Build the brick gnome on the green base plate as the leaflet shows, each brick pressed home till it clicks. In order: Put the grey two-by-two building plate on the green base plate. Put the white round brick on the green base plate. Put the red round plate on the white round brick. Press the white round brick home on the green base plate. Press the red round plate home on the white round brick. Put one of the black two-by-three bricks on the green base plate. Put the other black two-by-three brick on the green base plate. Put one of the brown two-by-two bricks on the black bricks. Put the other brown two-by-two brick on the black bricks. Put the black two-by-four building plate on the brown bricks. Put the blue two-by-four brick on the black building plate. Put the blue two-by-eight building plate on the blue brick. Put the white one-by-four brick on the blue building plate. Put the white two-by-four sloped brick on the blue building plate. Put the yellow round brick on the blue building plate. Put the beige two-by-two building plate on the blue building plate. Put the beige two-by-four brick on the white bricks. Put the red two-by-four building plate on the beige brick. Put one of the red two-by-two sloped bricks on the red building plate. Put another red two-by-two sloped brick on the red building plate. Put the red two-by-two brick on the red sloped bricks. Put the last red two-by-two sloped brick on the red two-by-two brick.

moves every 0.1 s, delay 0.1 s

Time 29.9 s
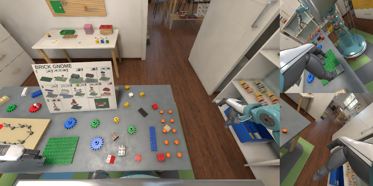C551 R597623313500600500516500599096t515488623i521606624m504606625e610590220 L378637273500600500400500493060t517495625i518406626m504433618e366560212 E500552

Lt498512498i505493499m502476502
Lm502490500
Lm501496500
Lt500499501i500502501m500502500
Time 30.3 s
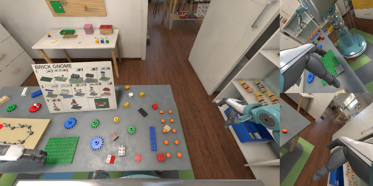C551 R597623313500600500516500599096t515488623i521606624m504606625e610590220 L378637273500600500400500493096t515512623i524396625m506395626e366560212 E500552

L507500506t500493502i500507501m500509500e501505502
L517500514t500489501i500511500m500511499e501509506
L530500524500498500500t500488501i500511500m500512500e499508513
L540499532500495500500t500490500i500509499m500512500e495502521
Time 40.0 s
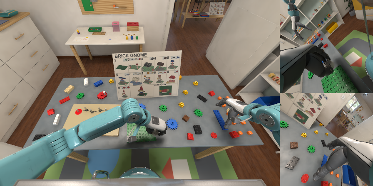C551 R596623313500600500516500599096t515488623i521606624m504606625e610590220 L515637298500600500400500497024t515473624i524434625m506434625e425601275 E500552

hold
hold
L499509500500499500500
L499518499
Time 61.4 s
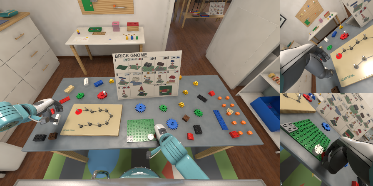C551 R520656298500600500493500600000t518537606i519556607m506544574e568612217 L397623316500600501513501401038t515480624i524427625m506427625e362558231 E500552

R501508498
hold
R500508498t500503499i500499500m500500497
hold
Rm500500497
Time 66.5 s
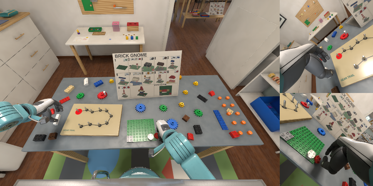C551 R520644298499600502493498600000t518537606i518558608m506543574e568612218 L397623316500600501513501401038t515480624i524427625m506427625e362558231 E500552

L522505497500507500500
L535507496500512500500t500495500i500505500m500505500
L545509495500518500500t500494500i500505500m500505500
L553511495500524500500t500494500i500505500m500505500
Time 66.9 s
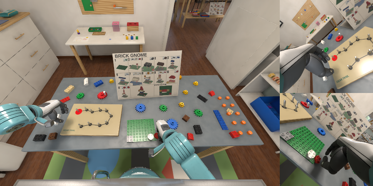C551 R520644298499600502493498600000t518537606i518558608m506543574e568612218 L405625315499600501504501400030t515476625i524432625m506431625e363561233 E500552

L557512494500528500500t500495500i500505500m500505500
L557511494500531499500t500495500i500506500m500505500
L555511494500532499500t500495500i500506500m500505500
L552511495500532499500t500495500i500506500m500505500
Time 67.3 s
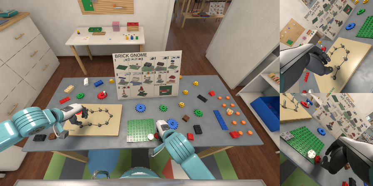C551 R520644298499600502493498600000t518537606i518558608m506543574e568612218 L428630312499600501465500406017t515470625i524438626m506438626e368573238 E500552

L552511494500532499500t500495500m500504500
L552510494500532500500t500496499i500503499m500502499
L552510494500532500500t500498500i500501500m500501500
L554511495499532500500t500499500m500501500
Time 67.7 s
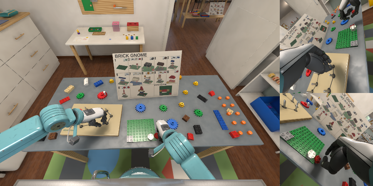C551 R520644298499600502493498600000t518537606i518558608m506543574e568612218 L450634309500600501427500432005t515464625i524444625m506443625e376584248 E500552

R501501500 L556512495499532499500i500499500
R501507501 L557512494500530499500
R502514503 L556514494500527500500
R502518504 L549520495500521500500
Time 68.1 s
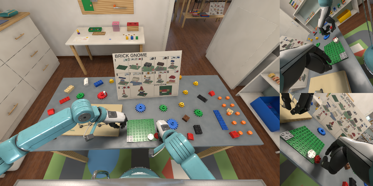C551 R520645299499600502493498600000t518537606i518558608m506543574e568612218 L474639307500600500404500472004t515463625i524444625m506444625e391593262 E500552

R502519504 L539525496500515499500
R501517502 L523526497500508499500
R501515501 L509523498
R500509500 L501514499
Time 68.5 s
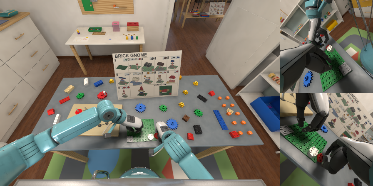C551 R521652300499600502493498600000t518537606i518558608m506543574e569612217 L490649305500600500400500495004t515463625i524444625m506444625e405598270 E500552

hold
hold
R500500500
hold
L499503500
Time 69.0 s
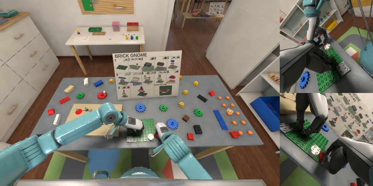C551 R521655300499600502493498600000t518537606i518558608m506543574e569612217 L491652305501600500400501495004t515463625i524444625m506444625e406599269 E500552

L498506500
L498507499
L498508499
L498510499
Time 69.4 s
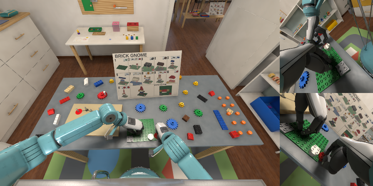C551 R521655300499600502493498600000t518537606i518558608m506543574e569612217 L491653305501600500400501495004t515464625i524444625m506444625e406599269 E500552

L497511499
Lt500497499m501498501
Li501498501
Lt500496499
Lt500495499i501497502
L496511499m500497502
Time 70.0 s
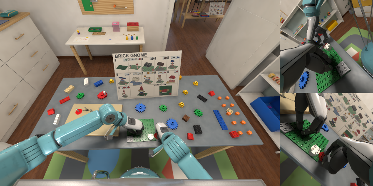C551 R521655300499600502493498600000t518537606i518558608m506543574e569612218 L491653305502600500400502495005t516465625i524446625m507445625e406599268 E500552

R500501501 L496512499m500496502
R500502501 L496513499t499494498
R500502501 Li501496502
Lt499493498i501495502
R500501500
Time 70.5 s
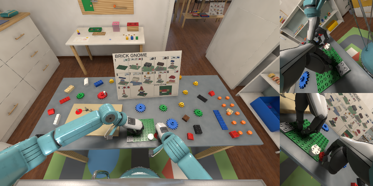C551 R521655300499600502493498600000t518537606i518558608m506543574e569612218 L491653305503600500400503495005t516465625i524446625m506444625e406599269 E500552

R501502500 L497512499i501494501m500497501
R504503501 Lt499493497
R507503502
R509502502 Lt499493498i501495502
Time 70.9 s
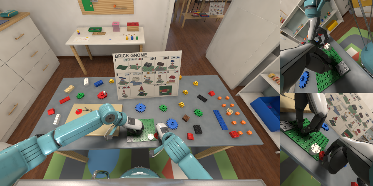C551 R522656300499600502493498600000t518537606i518558608m506543574e570612217 L491653305502600500400502495005t516463624i524444625m506443625e406599269 E500552

R509502501 L497512499
R509502501 Lt500496499i500499500m500500501
R509502502 Lt500494498i500502499m500503499
R509502502 Lt500504501i500498500m500500501
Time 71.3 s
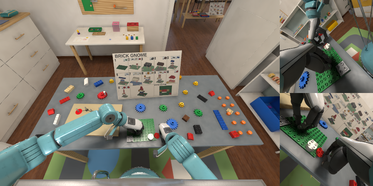C551 R526657300499600502493498600000t518537606i518558608m506543574e573611217 L491654305503600500400503495000t515459623i523446625m506444625e405599268 E500552

R509502501 Li500497501m500499501
R509501501 L495512499
R508501501 Lm500498502
R505502501 Lt500504502i501496502
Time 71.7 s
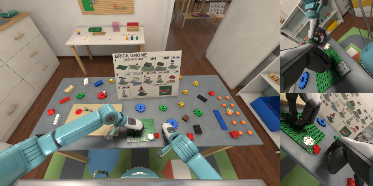C551 R530657301499600502493498600000t518537606i518558608m506543574e576610217 L491654305503600501400503496000t515460623i523446624m506445624e406599268 E500552

Lt500505502m501497502
Lt500506502
Li501494503
R500499501t500497500i500502500 Lt500507502i501493503m501496503
R500493501500500501500t500491501i499508499 Lt500508502
R499486501500501504500t499488501i498513500 Lt500508502i502492503m500496503
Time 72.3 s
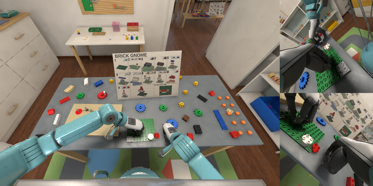C551 R531658301499600502493498600000t518536606i518558608m506543574e577610216 L491654305503600500400503495000t515460624i523447625m507445625e406599269 E500552

R497485500499501509500t499486501i498515500 Lt500509502i502491503
R494487500498501513500 Lm500495502
R490494501497501515500t499493500 Li502490502
R486501501497501517500t499497499 Lt500508501i502489502
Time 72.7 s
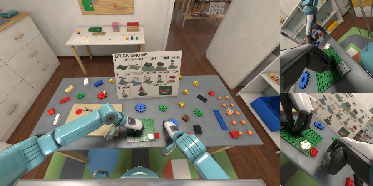C551 R529652300487599501494498600023t517521607i516574608m506543574e579609216 L491653305503600501400503495001t515462624i523446625m507444625e406599269 E500552

R485506501498501516500 L496513499
R485507500499501513500 L496512499
R488510500499501508500 Lt500508502
R491512500 Li502490503
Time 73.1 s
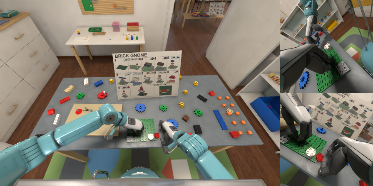C551 R522653300466594499496499600026t516518607i516576608m506543574e580609215 L491653305502600501400502495005t515464624i523445625m507443625e406599269 E500552

R495510501 Lt500498500
R497507501 Lt500494499
R498506501 Lt500494499
R498506501 Lm500498502
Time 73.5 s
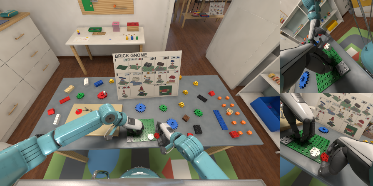C551 R519657300464593499496500600026t516518606i516576608m506543574e578609215 L491653305502600501400502495008t515467625i524444625m507443625e405599268 E500552

R499505501
R499504500 Lt500498500i502490503
Lt500498499
hold
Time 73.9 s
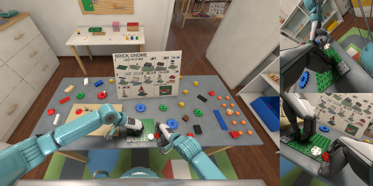C551 R519659300464593499496500600026t516518606i516576608m506543574e577610215 L491653305502600501400503495006t515464625i524444625m507443625e405599268 E500552

Lt500498499m500499502
Rt501505500i501495500 Li503489502
hold
Ri501495500
Ri500495500 Li500499500
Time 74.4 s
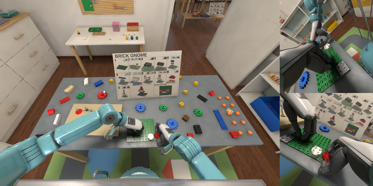C551 R519659300464593499496500600021t517522607i517572608m506543574e577610215 L491653305503600501400503496006t515462624i525439627m506444625e405599268 E500552

Ri500495500 Lt500500501i500500501
Rt500502500i500495500 Li500501500
Rt500499500i500499500 Li499502500
Rt500502499i500498499m500500499 Lt500501500i499503499
